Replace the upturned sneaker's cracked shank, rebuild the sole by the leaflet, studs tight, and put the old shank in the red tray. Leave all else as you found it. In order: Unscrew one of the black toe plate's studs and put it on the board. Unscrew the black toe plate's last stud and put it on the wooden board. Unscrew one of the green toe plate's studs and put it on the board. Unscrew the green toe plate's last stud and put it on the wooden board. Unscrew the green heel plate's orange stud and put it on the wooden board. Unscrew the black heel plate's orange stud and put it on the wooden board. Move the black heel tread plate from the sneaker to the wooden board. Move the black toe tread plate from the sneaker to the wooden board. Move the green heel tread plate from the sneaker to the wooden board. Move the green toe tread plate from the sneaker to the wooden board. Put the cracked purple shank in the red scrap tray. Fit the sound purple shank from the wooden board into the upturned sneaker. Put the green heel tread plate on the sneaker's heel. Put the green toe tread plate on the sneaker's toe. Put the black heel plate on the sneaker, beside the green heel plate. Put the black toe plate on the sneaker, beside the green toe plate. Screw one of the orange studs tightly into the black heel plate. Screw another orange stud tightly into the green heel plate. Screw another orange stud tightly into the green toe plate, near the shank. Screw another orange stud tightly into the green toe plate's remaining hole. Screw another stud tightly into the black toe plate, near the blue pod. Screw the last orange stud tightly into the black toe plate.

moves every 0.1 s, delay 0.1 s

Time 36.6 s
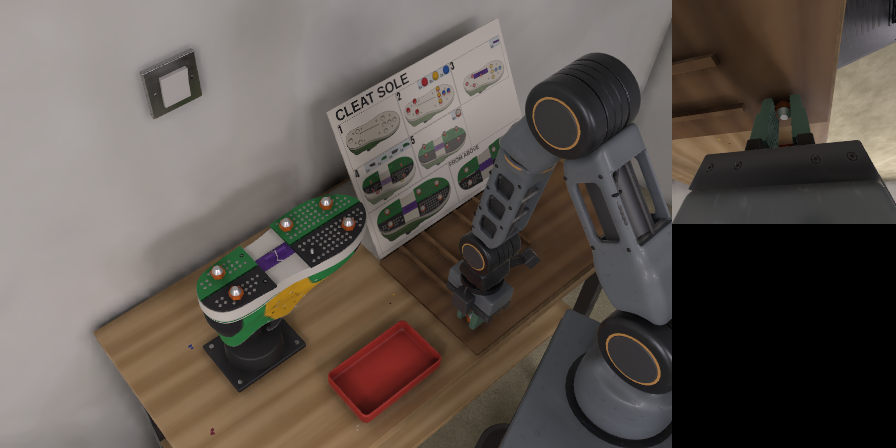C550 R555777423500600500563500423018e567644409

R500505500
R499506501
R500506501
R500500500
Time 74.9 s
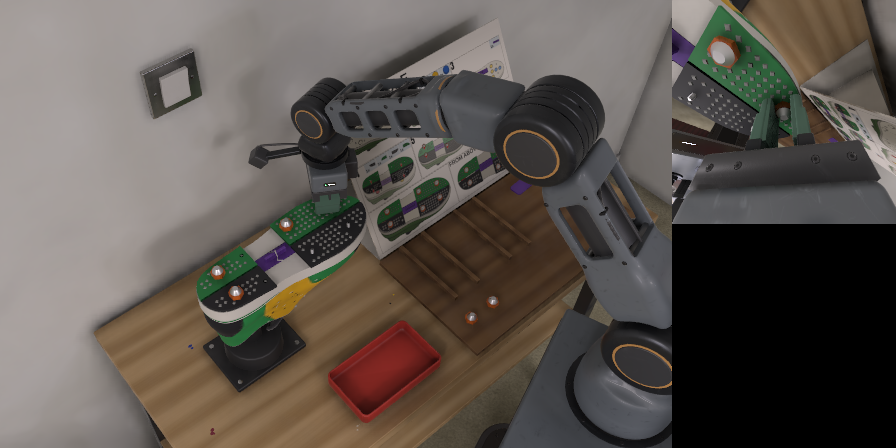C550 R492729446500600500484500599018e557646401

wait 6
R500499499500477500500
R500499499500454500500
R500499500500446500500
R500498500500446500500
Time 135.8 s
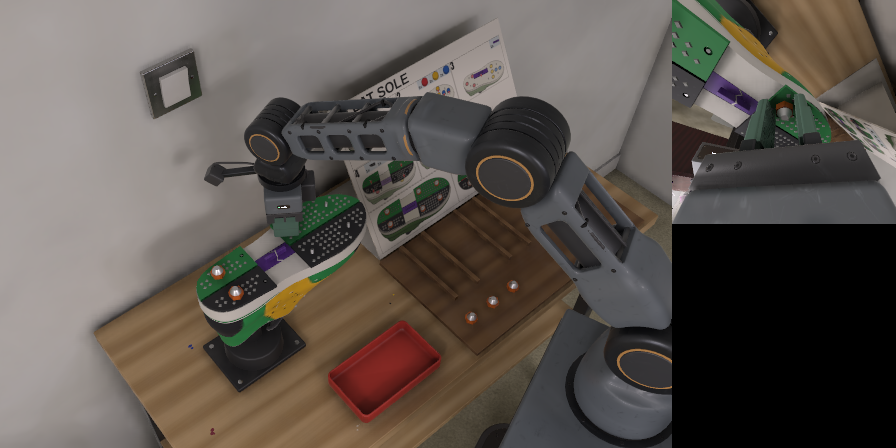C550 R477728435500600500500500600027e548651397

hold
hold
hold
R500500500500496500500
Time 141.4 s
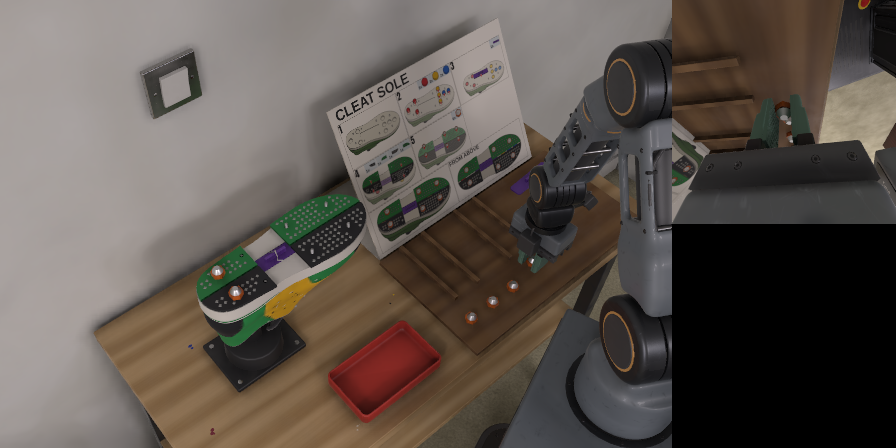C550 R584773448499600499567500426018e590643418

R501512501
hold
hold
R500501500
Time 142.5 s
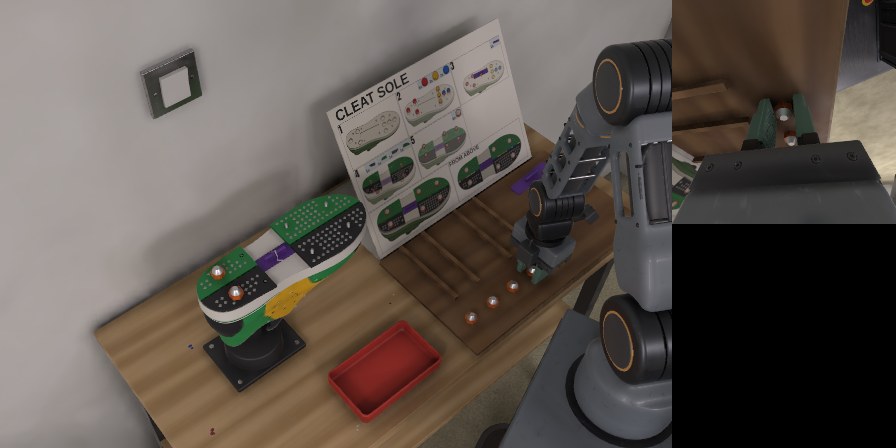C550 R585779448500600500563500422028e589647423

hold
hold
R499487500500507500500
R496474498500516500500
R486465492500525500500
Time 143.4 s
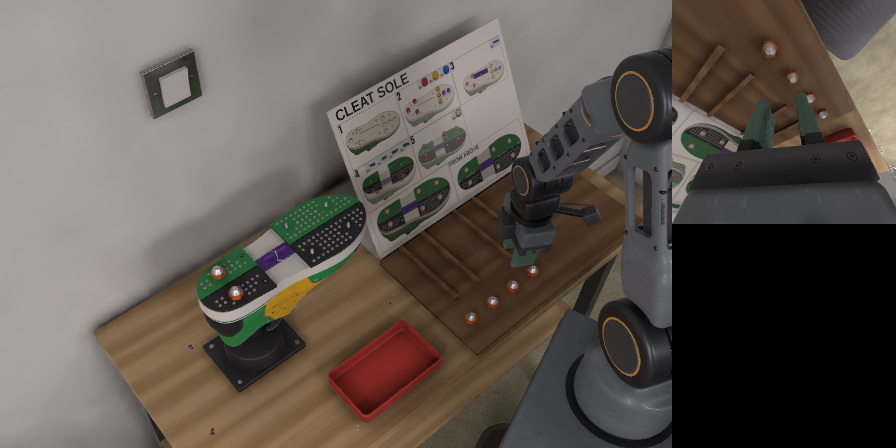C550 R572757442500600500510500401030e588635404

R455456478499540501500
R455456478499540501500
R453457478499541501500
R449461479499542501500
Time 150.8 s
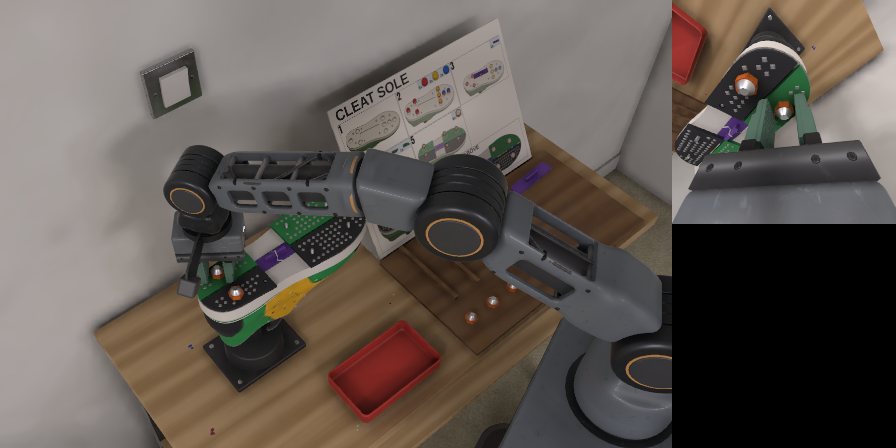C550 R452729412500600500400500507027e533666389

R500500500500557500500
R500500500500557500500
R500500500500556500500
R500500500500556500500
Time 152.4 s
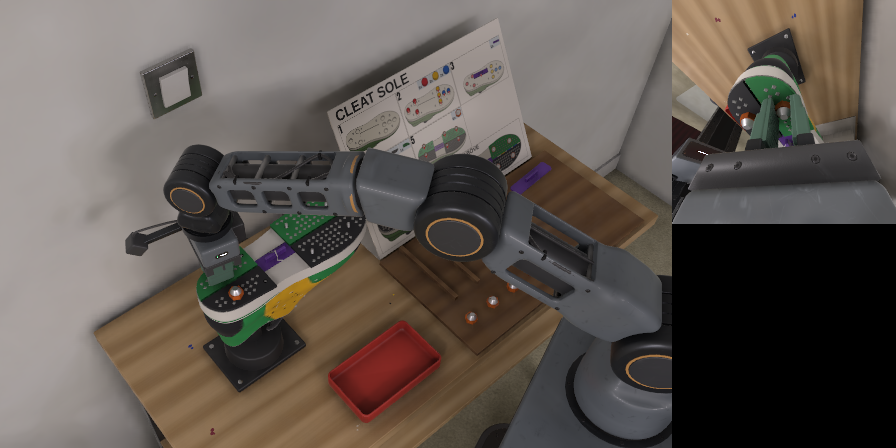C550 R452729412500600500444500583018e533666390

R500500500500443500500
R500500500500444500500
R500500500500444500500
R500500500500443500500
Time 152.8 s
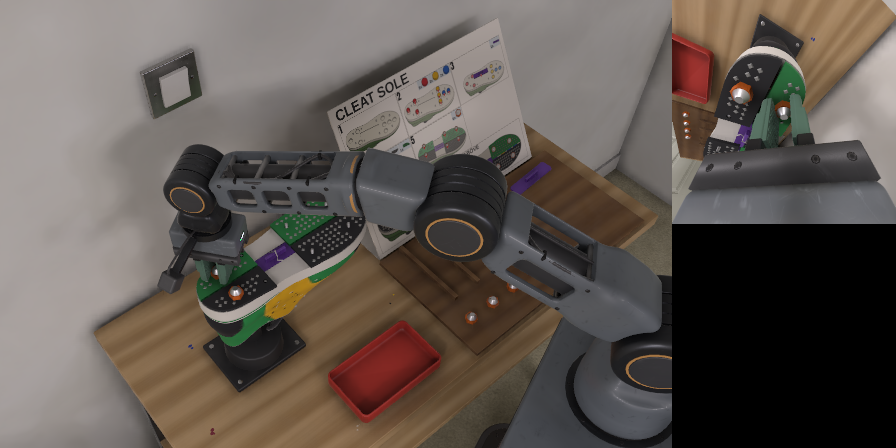C550 R452729412500600500401500511018e533666390

R500500500500443501500
R500500500500444501500
R500500500501443500500
R500500500501443500500
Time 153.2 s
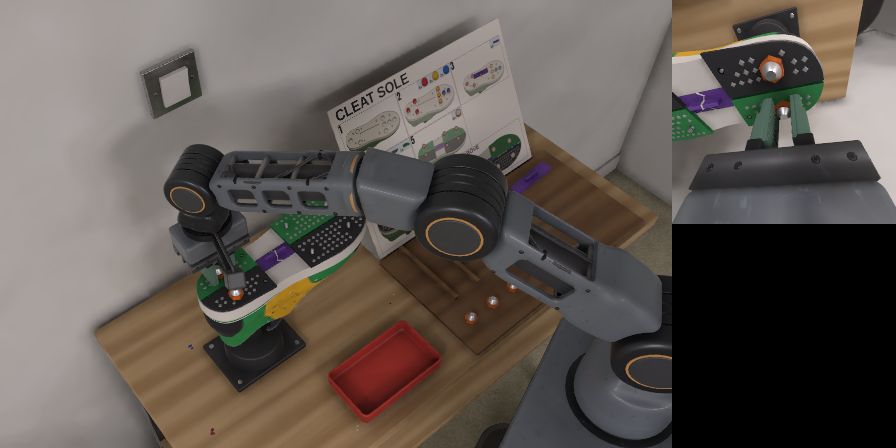C550 R452729412500600500427500431018e533666390

R500500500500443500500
R500500500500443500500
R500500500500443500500
R500500500500444500500
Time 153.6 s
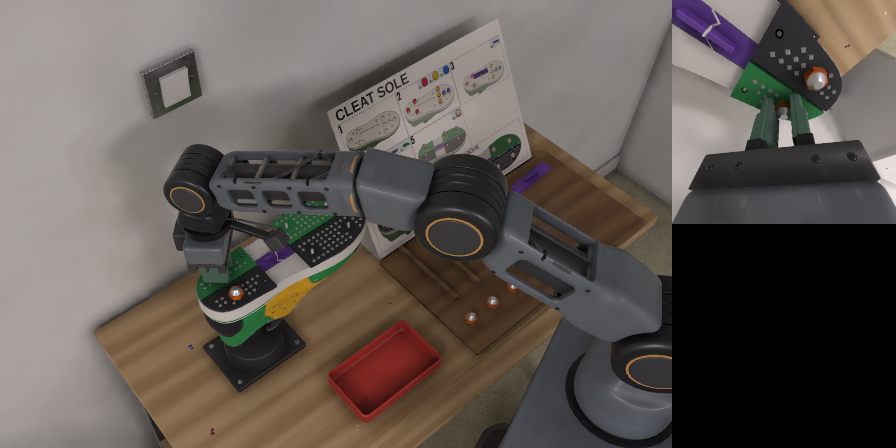C550 R452729412500600500507500400018e533666390

R500500500500443500500
R500500500500443500500
R500500500500444501500
R500500500500443501500
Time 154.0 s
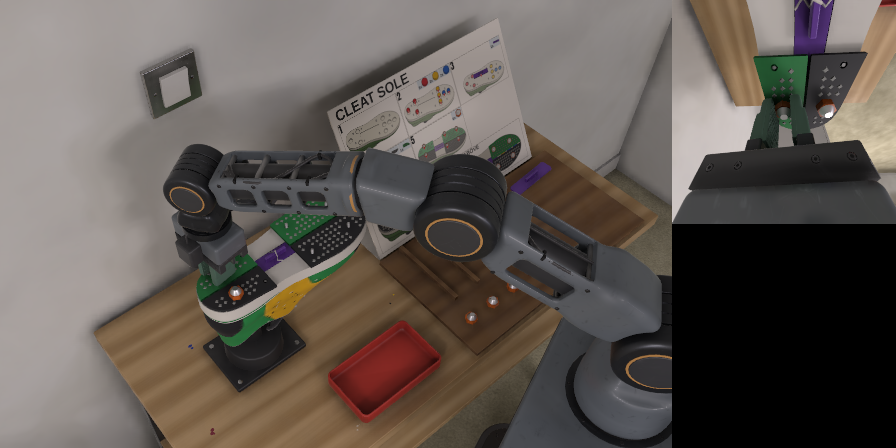C550 R452729412500600500581499441018e533666390

R500500500500443500500
R500500500500444500500
R500500500500447500500
R500500500500468501500
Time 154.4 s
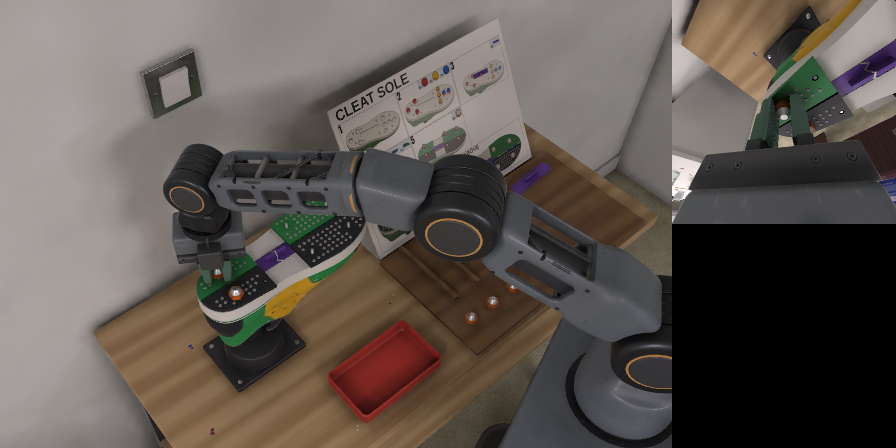C550 R452729412501600500597500523018e533666390

R500500500500489501500
hold
hold
R500500500500500500510
R500500500500500500509
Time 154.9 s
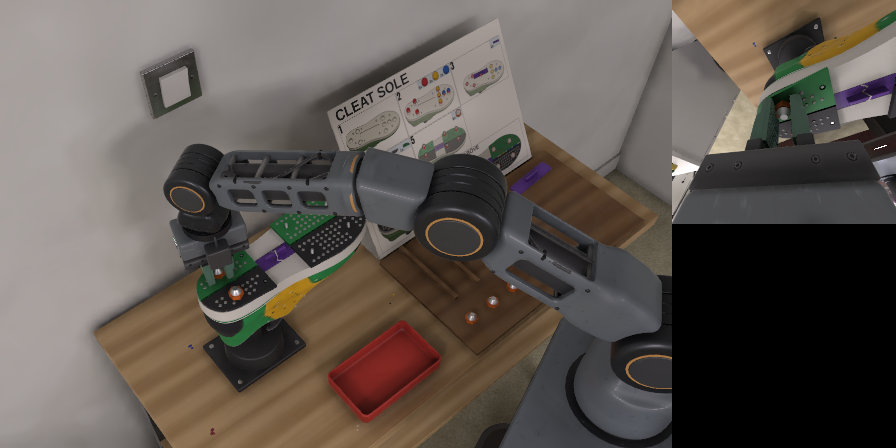C550 R452729412500600500591500541018e533666390

hold
hold
hold
hold
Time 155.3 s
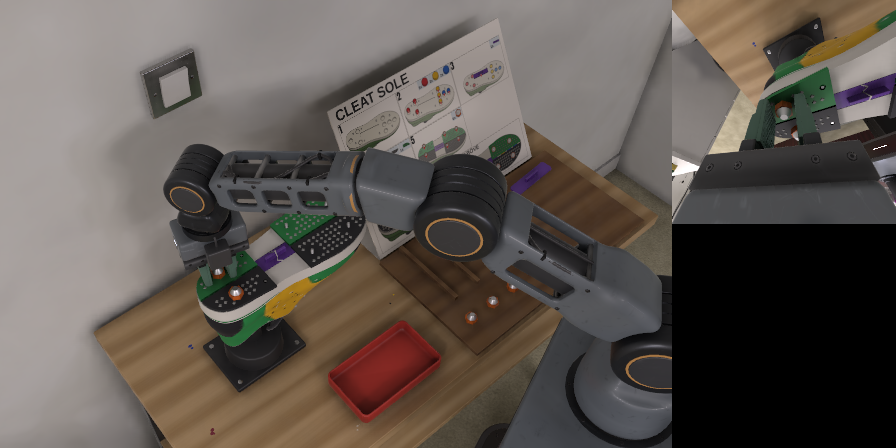C550 R452729412500600500591500541027e533666390

R500499500500504500500
R500499500500525500500
R500500500500546500500
R500500500500555500500
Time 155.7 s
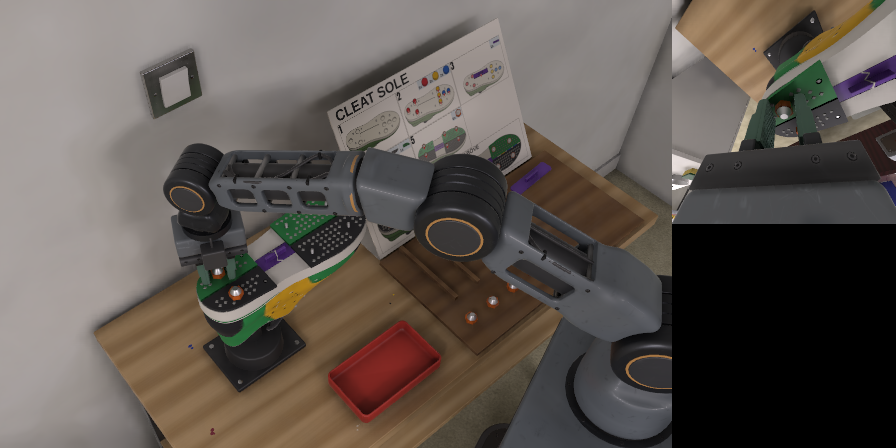C550 R452729412500600500599500516027e533666390

R500500500500556500500
R500500500500556500500
R500500500500557500500
R500500500500557500500
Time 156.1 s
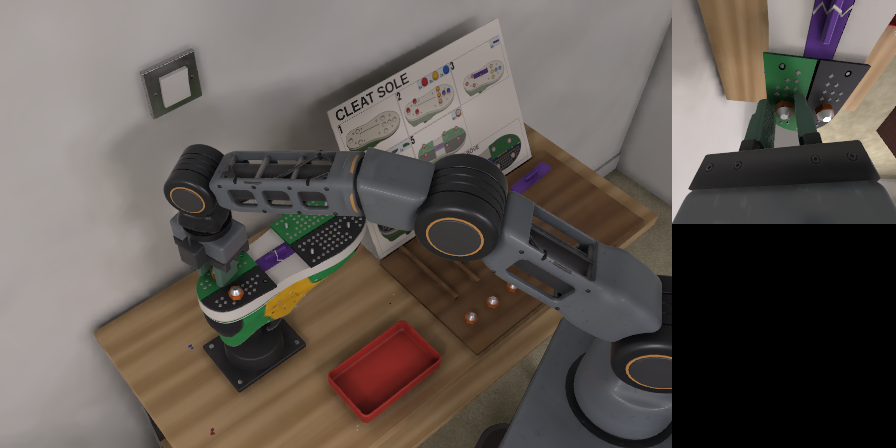C550 R452729412500600500576500435027e533665390

R500500500499557500500
R500500500499557500500
R500500500500556500500
R500500500500556500500
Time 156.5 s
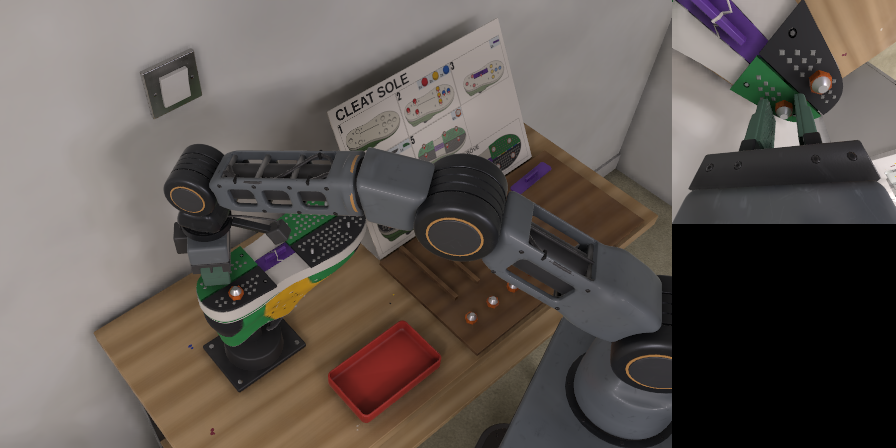C550 R452729412500600500499500400027e533666390

R500500500500557500500
R500500500499557500500
R500500500499557500500
R501500501500556500500
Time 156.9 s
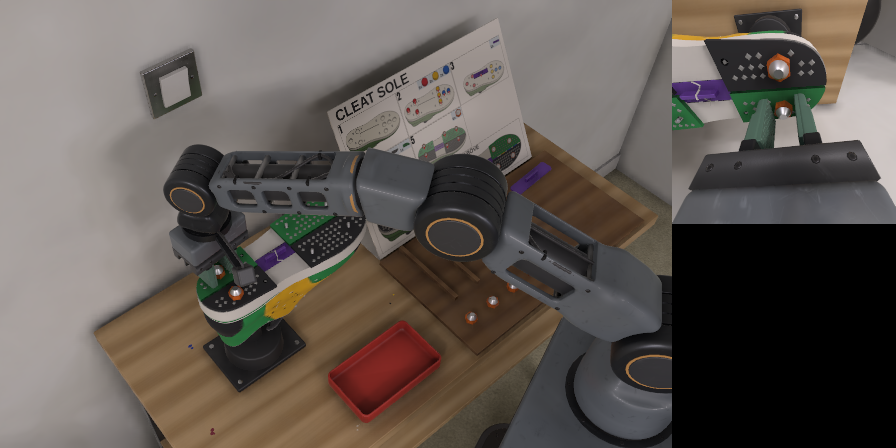C550 R452729412500600500423500437027e533666390

R500500500500556500500
R500499500500557500500
R500500500500557500500
R500500500500556500500
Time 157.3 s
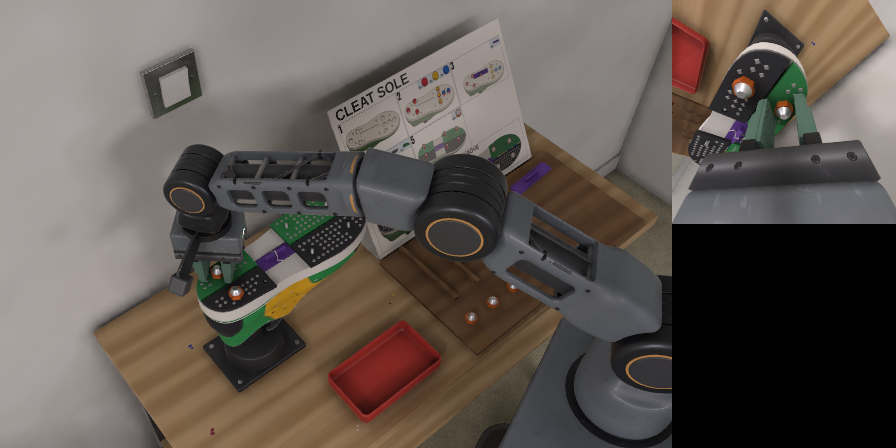C550 R452729412500600500402500519027e533666389

R500500500500556500500
R500500500500557500500
R500500500500557500500
R500500500500556501500
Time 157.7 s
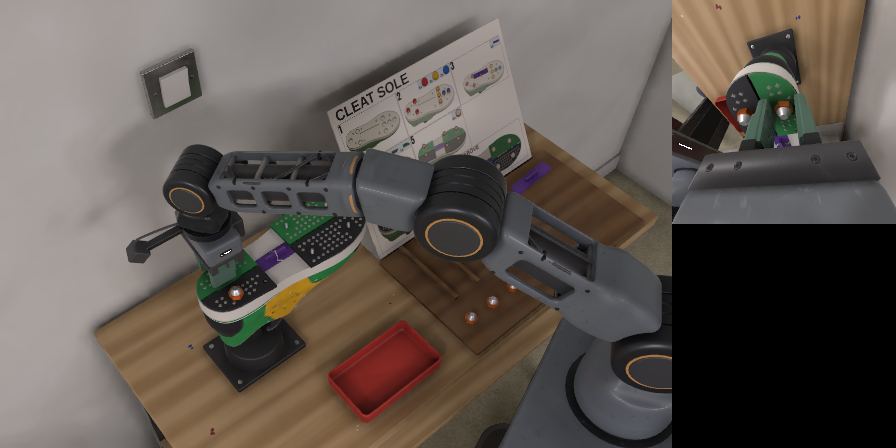C550 R452729412500600500451500587027e533666389

R500500500500552501473
R500499500499532500500
R500500500500511500500
hold
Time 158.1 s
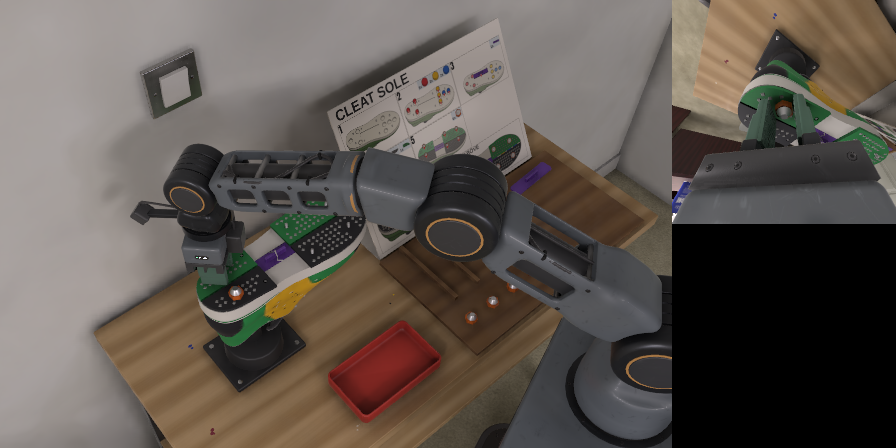C550 R452729412500600500510500599020e533666390

R500500500500500500500
hold
R500500500500496500500
R500500500500475500500
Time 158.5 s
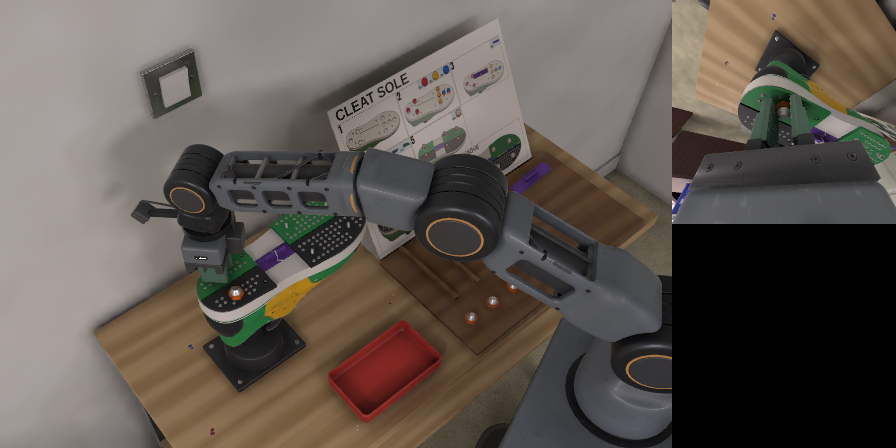C550 R452729412500600500510500600018e533666389

R500500500500454500500
R500500500500445500500
R500500500500444500500
R500500500500444500500
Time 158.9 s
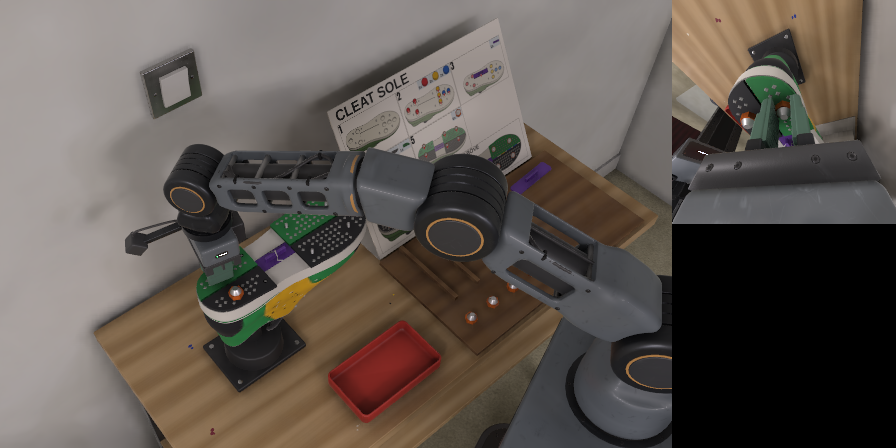C550 R452729412500600500444500583018e533666390

R500500500501443500500
R500500501501443500500
R500500501501443500500
R500500501501443500500
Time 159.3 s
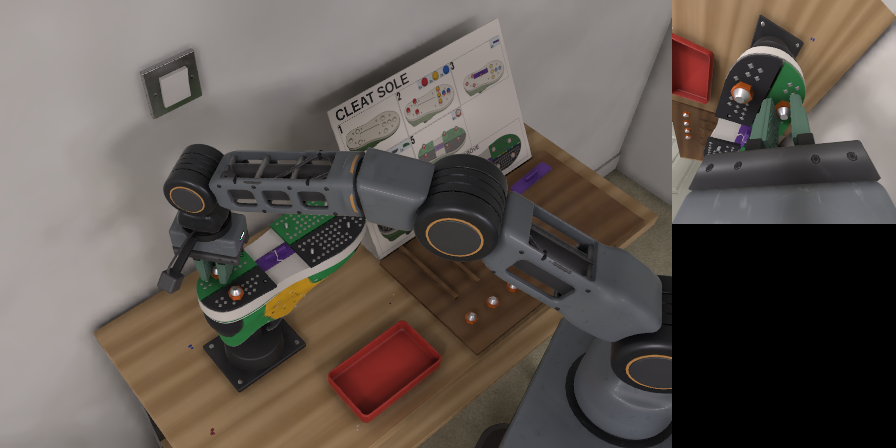C550 R452729412500600500401500511018e533666390

R500500501500444500500
R500500500500444500500
R500500500500443500500
R499500500500443501500
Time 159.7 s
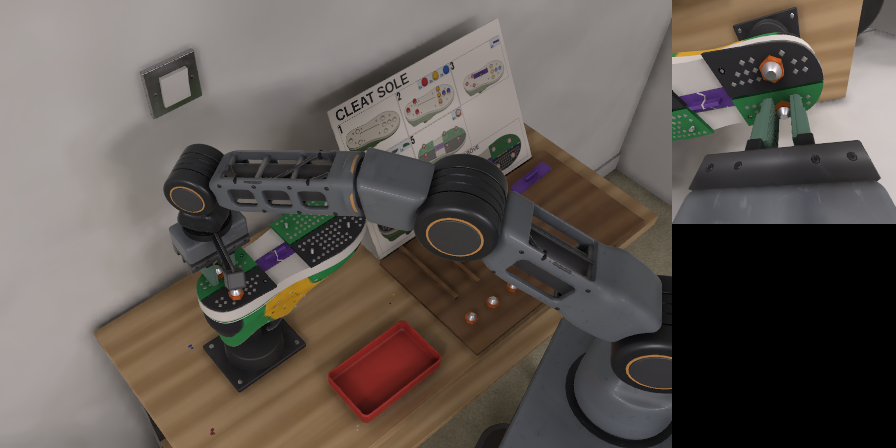C550 R452729412500600500428500431018e533666390

R499500500500444501500
R499500500500444501500
R499500500500443501500
R499500500501443500500
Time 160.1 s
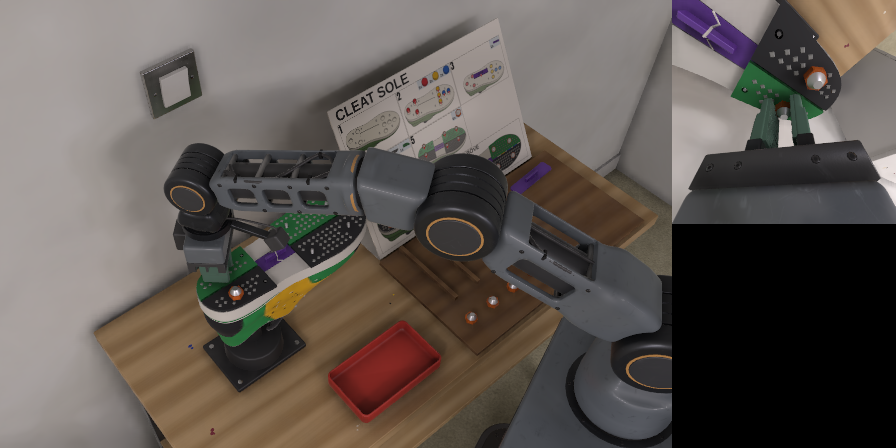C550 R452728412500600499506499400018e533666390

R499500500501443500500
R499500500500443501500
R499500500500443501500
R500500500500444501500
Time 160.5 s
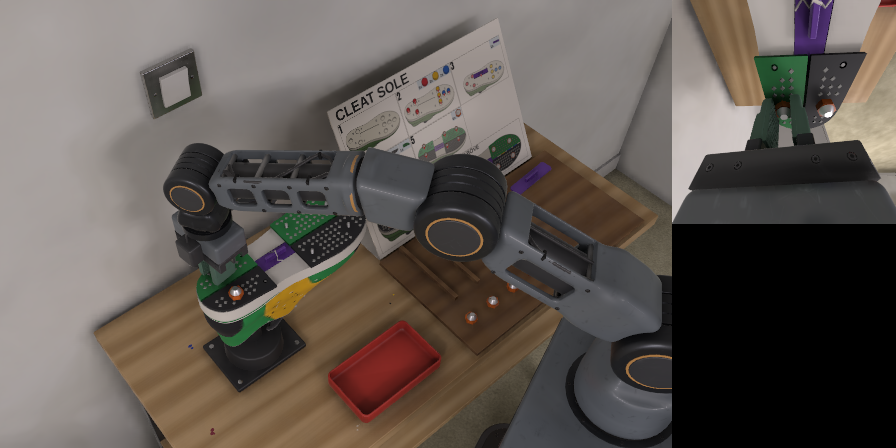C550 R452728412500600500581499441018e533666390

R500500500500443501500
R500500500501443500500
R500500500501447500510
R500500500500468500509
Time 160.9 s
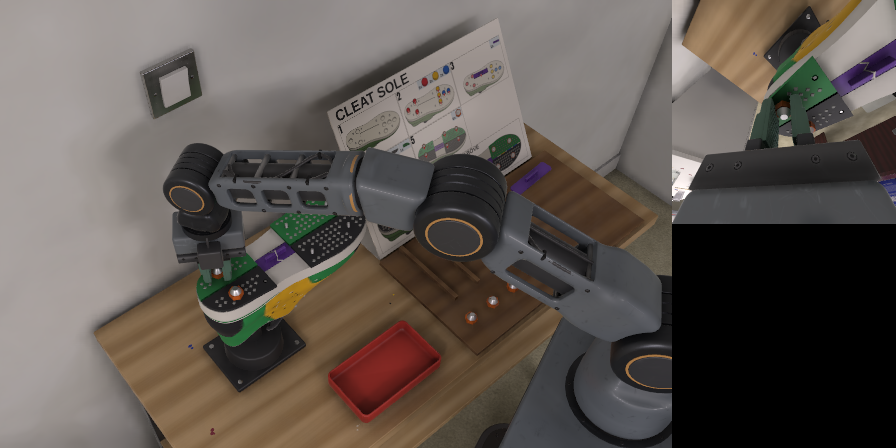C550 R452728412500600500597500523018e533666390

R500500500500490500500
hold
R500500499500500500500
hold
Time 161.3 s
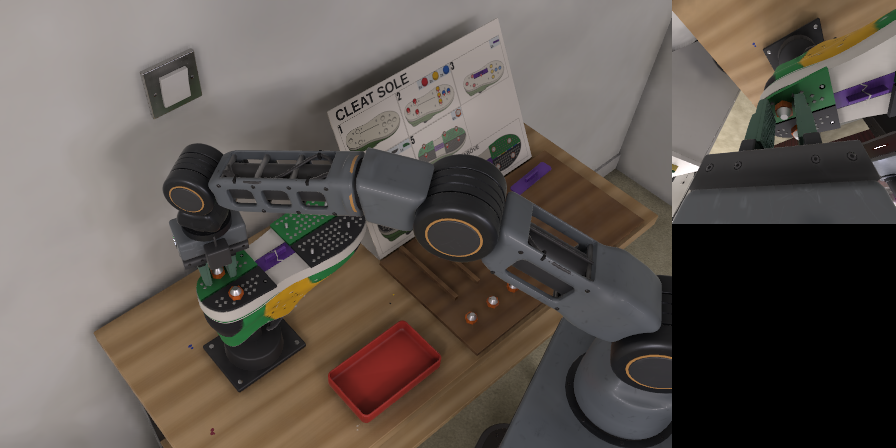C550 R452728412500600500591500541027e533666390

R500500500500504500500
R500500501500524500500
R500500501500546500500
R500500500500555500500
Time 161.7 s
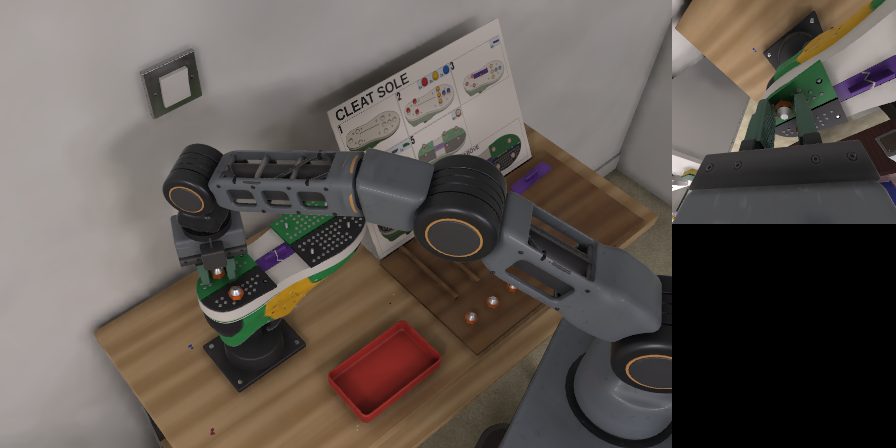C550 R452728412500600500599500516027e533666390

R500500500500556500500
R500500500500557500500
R500500500500557500500
R500500500500557500500
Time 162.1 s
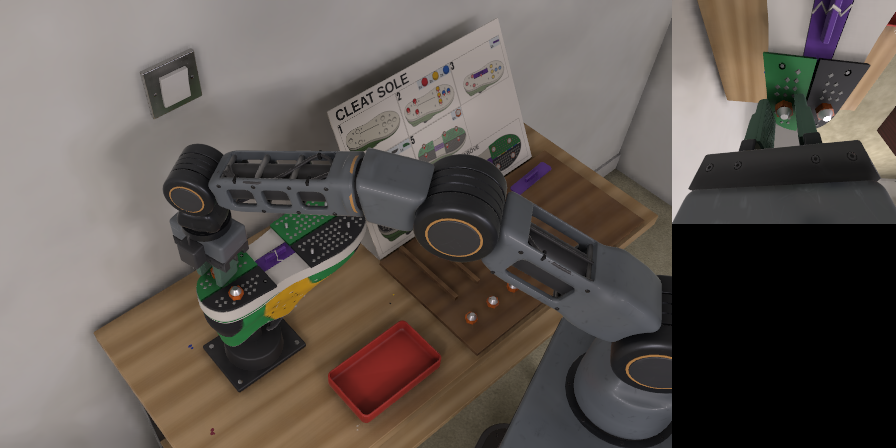C550 R452729412500600500576500435027e533666390

R500500500500556500500
R500500500500556500500
R500500500500557500500
R500500500499557500500
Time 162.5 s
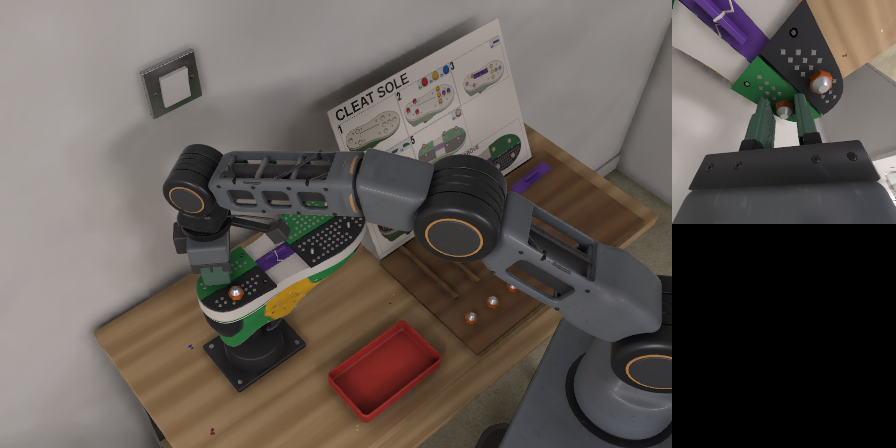C550 R452729412500600500499500400027e533666390

R500500500499556501500
R501500500500556500500
R501499500500557500500
R500499500500557500500
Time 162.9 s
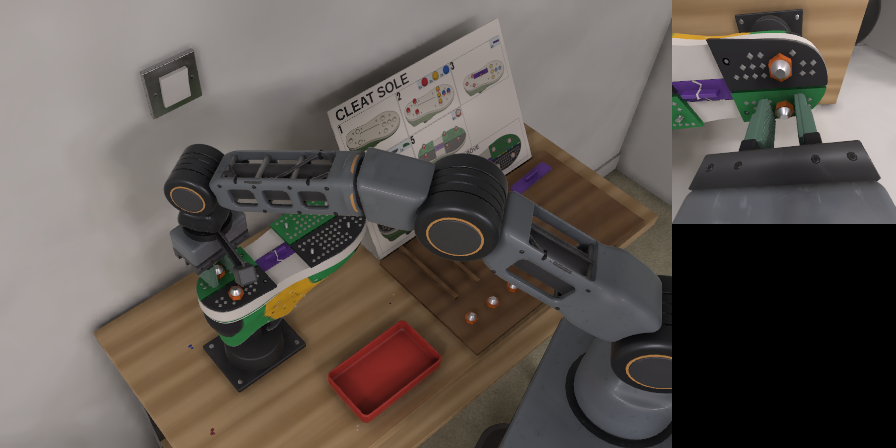C550 R452729412500600500423500436027e533665390

R500500500500557500500
R500500500500557500500
R500500500499556500500
R500500500499556500500
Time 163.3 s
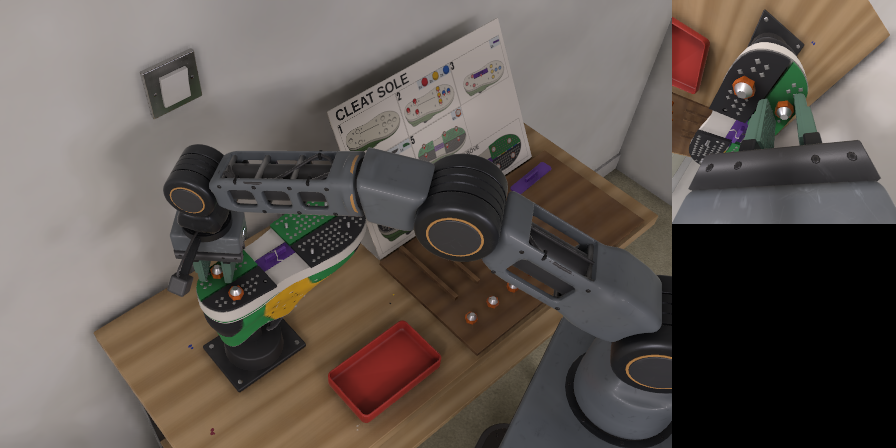C550 R452728412500600500402500518027e533665389

R500500500500557500500
R500500500500557500500
R500500500500556500500
R500500501500556500500
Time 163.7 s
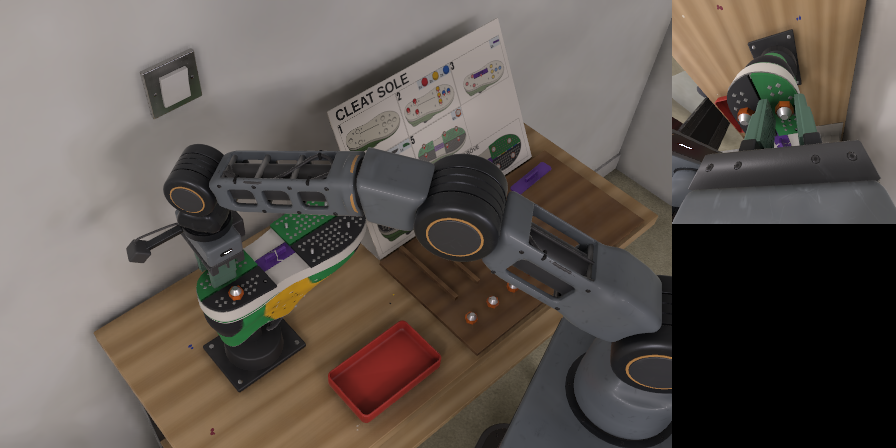C550 R452729412500600500451500587027e533666390

R500500500500553500500
R500500500500533500500
hold
R500500500500501500500
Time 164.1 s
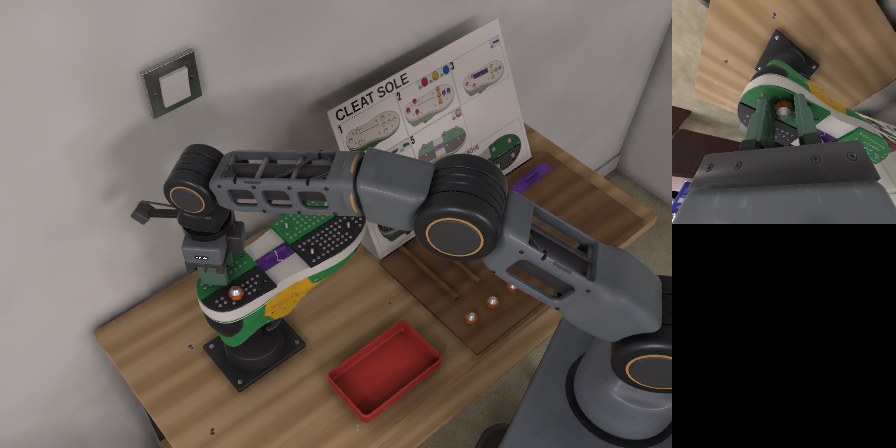C550 R452729412500600500510500599027e533666390

hold
R500500500500500500473
hold
hold
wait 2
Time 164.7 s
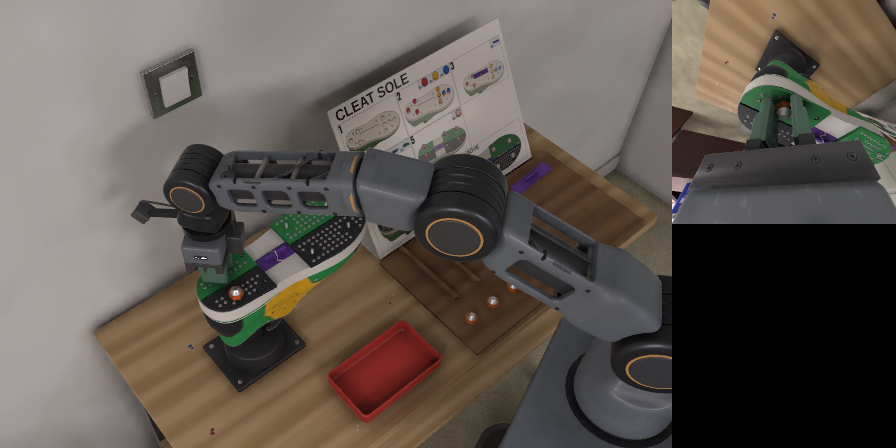C550 R452729412500600500511500599018e533666390

hold
R500499500500496500500
R500499500500476500500
R500499500500454500500
